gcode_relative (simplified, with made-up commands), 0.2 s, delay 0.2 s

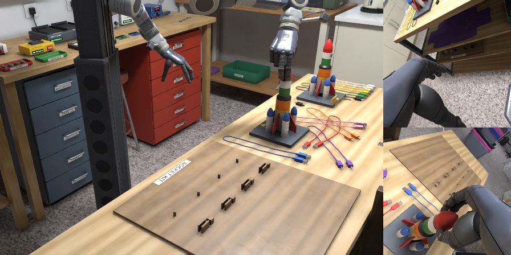R 549 -98 1018, 0 0 -100, -26 -97 0, 28, tips 15 25 124, 24 68 126, 6 68 125, -10 42 56, -22 42 51. L 125 254 856, 0 0 -100, -100 0 0, 96, tips 15 12 123, 21 -106 124, 4 -106 125, -13 -107 122, -28 -104 102. Base. Camera 417 -1309 1428, -13 88 -45, 99 14 -1

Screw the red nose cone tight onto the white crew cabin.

T1 G91 G1 X-0.1 Y0.3 Z-0.5 A0.3 B0.3 C3.5 S30.0
T1 M100 (thumb) -2.7 -9.7 2.0
T1 M100 (index) 0.7 7.3 1.5
T1 M100 (middle) 0.0 5.7 1.5
